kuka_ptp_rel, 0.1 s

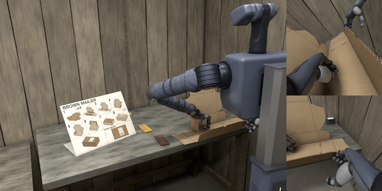R joints -37 24 5 123 36 -36 34, 351 -228 828, 20 58 -79, 94 -33 0, 60, tips 15 9 124, 21 84 125, 4 84 125, -13 85 122, -27 87 109. L joints 65 34 -110 97 35 -13 32, 458 5 816, 8 -20 -98, -40 89 -22, 0, tips 13 -47 122, 20 -51 126, 4 -50 124, -12 -51 122, -27 -53 110. Torso joints 768. Base. Camera -893 744 1522, 93 -22 -30, -24 -97 -4

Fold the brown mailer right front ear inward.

R: PTP_REL {A1 2.17, A2 2.11, A3 -1.08, A4 -1.17, A5 2.47, A6 -0.19, A7 -0.61}
R: GRIP(56.8)
R: SET_thumb({thumb_x 0.0, thumb_y -4.9, thumb_z 0.0})
R: SET_index({index_x 0.7, index_y 1.8, index_z 0.0})
R: SET_middle({middle_x -1.0, middle_y 1.0, middle_z 0.0})
L: PTP_REL {A1 0.02, A2 0.00, A3 -0.04, A4 -0.03, A5 0.03, A6 0.05, A7 -0.01}
